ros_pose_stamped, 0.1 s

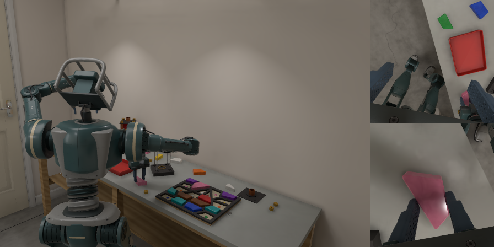R 306 -191 26, -1 -1 -100, -50 87 0, 40. L 478 149 374, 0 0 -100, 35 -94 0, 110. Base. Camera -1160 -389 764, 96 -4 -26, -3 -100 4
right_pose: {position: {x: 0.3060, y: -0.1915, z: 0.0263}, orientation: {x: 0.259, y: -0.966, z: 0.003, w: 0.006}}
right_gripper: {position: 0.0395}
left_pose: {position: {x: 0.4775, y: 0.1488, z: 0.3743}, orientation: {x: 0.984, y: 0.180, z: -0.002, w: 0.002}}
left_gripper: {position: 0.1100}
base: {forward: 0.0000, left: 0.0000, turn_left: 0.000}

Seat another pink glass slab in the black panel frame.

right_pose: {position: {x: 0.3000, y: -0.2133, z: 0.0523}, orientation: {x: 0.161, y: -0.987, z: 0.002, w: 0.006}}
right_gripper: {position: 0.0300}
left_pose: {position: {x: 0.4773, y: 0.1487, z: 0.3744}, orientation: {x: 0.984, y: 0.180, z: -0.002, w: 0.002}}
base: {forward: -0.0001, left: -0.0002, turn_left: 0.000}
